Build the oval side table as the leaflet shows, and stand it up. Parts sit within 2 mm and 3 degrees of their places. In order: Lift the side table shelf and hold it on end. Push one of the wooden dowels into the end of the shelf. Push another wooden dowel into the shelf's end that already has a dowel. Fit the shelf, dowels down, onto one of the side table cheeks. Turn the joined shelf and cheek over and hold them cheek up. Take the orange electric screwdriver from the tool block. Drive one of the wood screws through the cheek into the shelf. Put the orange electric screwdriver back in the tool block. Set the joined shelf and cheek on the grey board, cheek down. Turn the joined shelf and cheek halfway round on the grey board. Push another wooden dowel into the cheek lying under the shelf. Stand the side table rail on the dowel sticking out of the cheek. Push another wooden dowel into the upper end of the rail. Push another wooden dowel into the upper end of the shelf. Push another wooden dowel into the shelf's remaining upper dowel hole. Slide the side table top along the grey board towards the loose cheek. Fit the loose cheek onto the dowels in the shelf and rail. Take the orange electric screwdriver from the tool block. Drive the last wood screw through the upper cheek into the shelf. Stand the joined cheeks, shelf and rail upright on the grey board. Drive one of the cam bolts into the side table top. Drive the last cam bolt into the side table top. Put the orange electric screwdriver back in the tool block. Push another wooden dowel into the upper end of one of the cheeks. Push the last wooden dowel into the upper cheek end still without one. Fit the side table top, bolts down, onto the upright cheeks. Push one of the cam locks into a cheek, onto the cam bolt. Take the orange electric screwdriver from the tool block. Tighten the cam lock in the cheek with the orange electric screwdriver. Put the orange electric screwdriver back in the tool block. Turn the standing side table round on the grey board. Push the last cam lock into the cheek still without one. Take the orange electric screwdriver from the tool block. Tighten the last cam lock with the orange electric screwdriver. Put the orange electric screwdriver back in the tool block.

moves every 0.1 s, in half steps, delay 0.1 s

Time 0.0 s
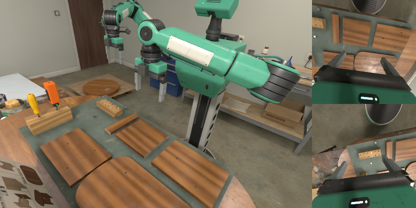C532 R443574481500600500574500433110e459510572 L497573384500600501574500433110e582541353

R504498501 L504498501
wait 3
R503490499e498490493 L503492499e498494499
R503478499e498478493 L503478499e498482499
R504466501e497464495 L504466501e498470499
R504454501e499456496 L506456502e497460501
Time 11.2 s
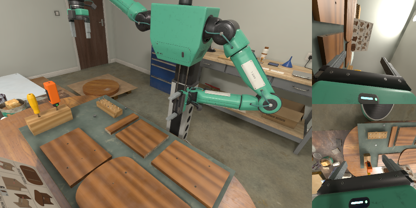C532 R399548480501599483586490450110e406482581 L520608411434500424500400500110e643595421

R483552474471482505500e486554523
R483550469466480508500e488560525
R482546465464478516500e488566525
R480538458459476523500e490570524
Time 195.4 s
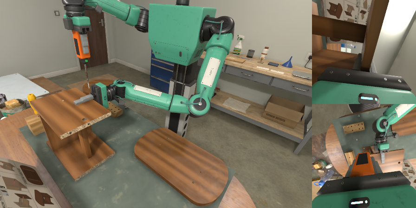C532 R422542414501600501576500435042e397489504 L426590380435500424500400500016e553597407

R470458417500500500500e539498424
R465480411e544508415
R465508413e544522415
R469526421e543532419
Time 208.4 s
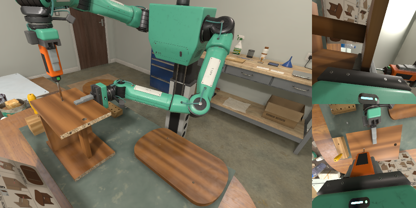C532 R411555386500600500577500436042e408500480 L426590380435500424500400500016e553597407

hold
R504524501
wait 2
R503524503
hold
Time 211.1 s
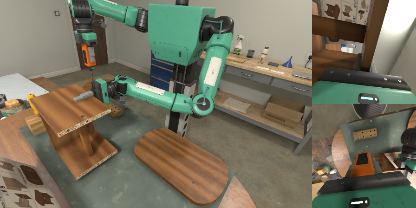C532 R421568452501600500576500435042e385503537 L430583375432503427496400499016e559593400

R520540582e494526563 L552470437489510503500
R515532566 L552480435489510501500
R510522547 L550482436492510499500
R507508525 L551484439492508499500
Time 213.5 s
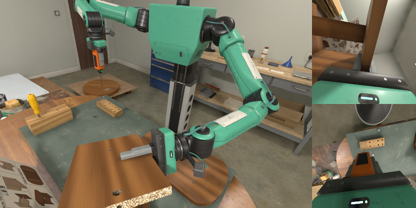C532 R425577467500600501576500435042e384508550 L483579316407500464484410542016e610580390

L468506580462502488500
L468512580462504486500
L468518580461504485500
L471526579462504488500
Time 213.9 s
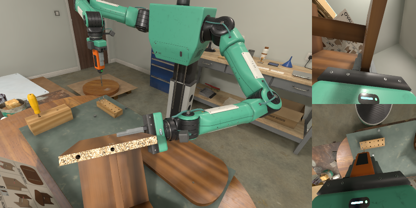C532 R424577467500600501576500435042e384508550 L476580333407499464476426563016e613579390

L471532579462504488500
L472538575462502488500
L473542571462502488500
L476546568462502486500
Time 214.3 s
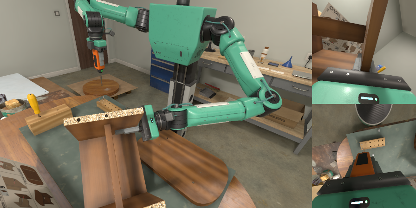C532 R424577468500600500576500435042e384508550 L470586349407498464470448580016e612579390

L477552564462504486500
L479554560462504488500e479518508
L482552557466500489500e477514505
L485544552473500491500e481518508
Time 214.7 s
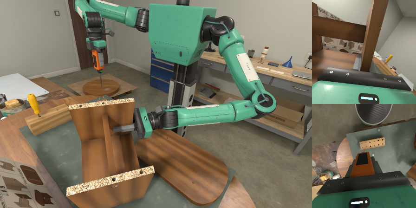C532 R424577467500600501576500435042e384508550 L465599363406498466467478592016e608583391

L489540547477502493500e482522511
L495530536483500495500e487516508
L495522528489500496500e487514508
L497518522490500497500e489512507
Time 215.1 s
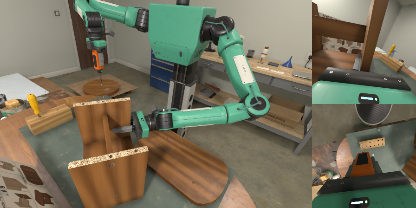C532 R424577467500600501576500435042e384508550 L463606369406498466466491594016e605586393

L498518520490500497500e489512507
L498518520490500497500e490510505
L496514518492500498500e490508505
Le493504502
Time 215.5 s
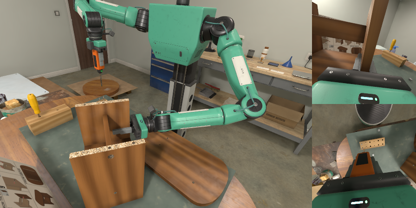C532 R424577467500600501576500435042e384508550 L462611372406498466466500594016e604589394

L502498507
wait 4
R501496503
hold
hold
hold
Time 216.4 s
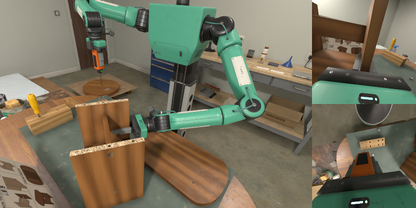C532 R424577467500600501576500435042e384508550 L462611372406497466466500594016e604589395

hold
R497512503 L503498505503500499524
R491532503 L506498506
R485548501 L525500512
R481556500 L549504518
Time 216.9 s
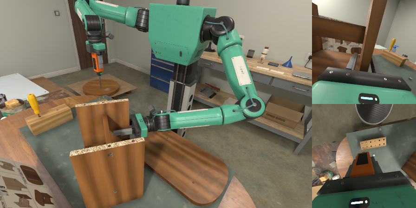C532 R421586467500600501576500435042e383511550 L465610374406498466466500594040e605588395

R485546500 L570502524
R491532501 L584500527501500498500
R497514501e500500494 L593498523496496492500
L598496515490490486500
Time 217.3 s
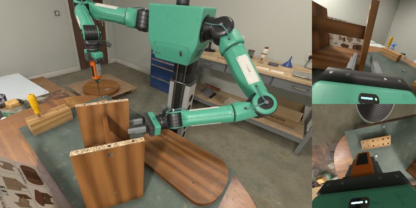C532 R419592467500600501576500435042e383514550 L481611379406501465465501594040e621584397

L604494497481480473500e571438493
L608492484475472460500
L612490477471468453500
L613492475472468451500
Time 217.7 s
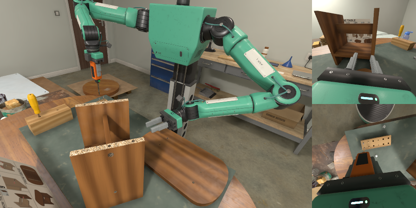C532 R419592467500600501576500435042e383514550 L504609377417517446452528583040e636569396

L617490474470466449500
L617488474470466450500
L613486475471468453500
L606486477472468455500
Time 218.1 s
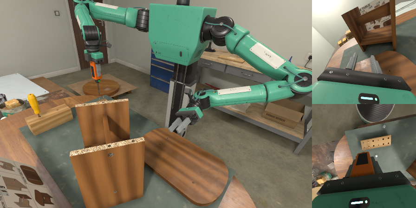C532 R419592467500600501576500435042e383514550 L532607371446530421452566558040e646558398

L585488483478474464500
L558490489485482476500
L532494493491490489500
hold
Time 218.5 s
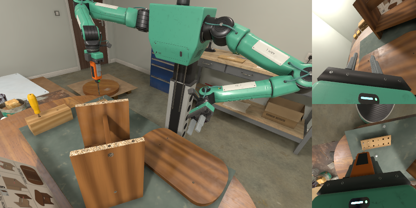C532 R419592467500600501576500435042e383514550 L543605369460529413458578546040e649554399

hold
hold
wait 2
L499500502
L497500501
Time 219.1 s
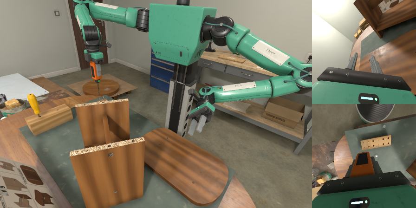C532 R419592467500600501576500435042e383514550 L543606369460529413458578546040e649555399

hold
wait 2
R500498500
R497502495
R499508497
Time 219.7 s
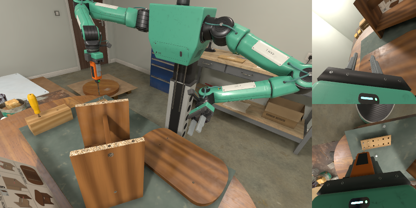C532 R418592467500600501576500435042e383514549 L543606369460529413458578546040e649555399

R500512500
R501510503
R501506503
R501506503
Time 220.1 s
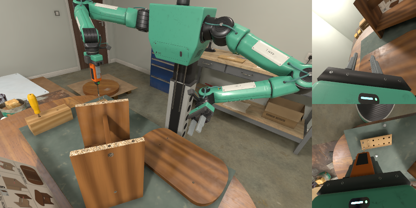C532 R418596466500600501576500435042e383515549 L543606369460529413458578546040e649555399

R501506503
hold
R502498501
hold
